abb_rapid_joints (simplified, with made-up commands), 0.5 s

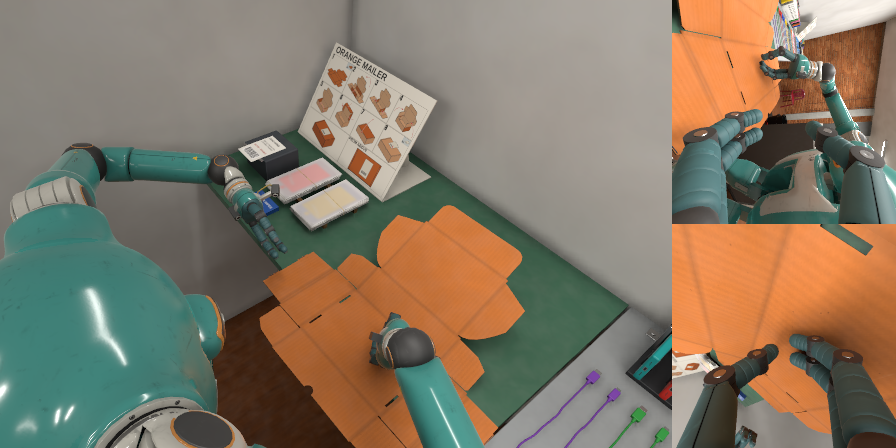R joints 68 69 -63 121 -114 46 34, 471 -110 28, 30 50 -81, -72 -44 -54, 11, tips 0 -15 146, 12 14 147, -12 14 147. L joints 26 71 -20 113 -35 54 -99, 385 156 130, 0 -98 -21, -22 -21 95, 47, tips 0 33 146, 12 -31 146, -12 -32 146. Torso joints 435. Base. Camera 84 -443 840, 43 57 -70, 81 -59 2
T_ROB_R: MoveAbsJ [68.0,69.1,-62.5,120.7,-113.5,46.2,33.8], v10, fine, tool0;
T_ROB_R: g_MoveTo 11.4;
T_ROB_R: Set_thumb [0.0,-14.7,145.7];
T_ROB_R: Set_index [11.5,14.0,146.7];
T_ROB_R: Set_middle [-11.5,13.6,146.8];
T_ROB_L: MoveAbsJ [26.4,71.3,-19.9,112.6,-35.1,54.3,-98.8], v10, fine, tool0;
T_ROB_L: g_MoveTo 47.4;
T_ROB_L: Set_thumb [0.0,32.9,145.5];
T_ROB_L: Set_index [11.5,-31.4,146.2];
T_ROB_L: Set_middle [-11.5,-31.8,146.2];
Set_torso [435.0];
Set_base [0.0,0.0,0.0];

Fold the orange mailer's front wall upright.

T_ROB_R: MoveAbsJ [67.5,69.0,-62.9,120.0,-113.3,45.7,33.2], v20, fine, tool0;
T_ROB_R: g_MoveTo 25.4;
T_ROB_R: Set_thumb [0.0,-14.9,145.7];
T_ROB_R: Set_index [11.5,41.7,151.6];
T_ROB_R: Set_middle [-11.5,14.2,146.4];
T_ROB_L: MoveAbsJ [11.6,66.5,-23.2,118.6,-35.5,44.6,-101.2], v200, fine, tool0;
T_ROB_L: g_MoveTo 47.8;
T_ROB_L: Set_thumb [0.0,32.5,145.6];
T_ROB_L: Set_index [11.5,-31.6,146.2];
T_ROB_L: Set_middle [-11.5,-31.2,146.2];
Set_torso [433.7];
Set_base [-0.1,0.0,0.0];
